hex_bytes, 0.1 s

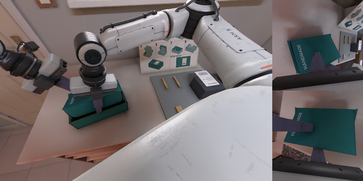R -155 376 199, -19 98 -8, 91 20 36, 0. L -212 332 255, 46 87 19, 80 -50 33, 0. Base. Head -31 52. Camera 1334, 0 78 62, 100 0 0

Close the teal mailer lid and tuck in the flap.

800800800800800800FFF800800800800800800FFF800800800800800
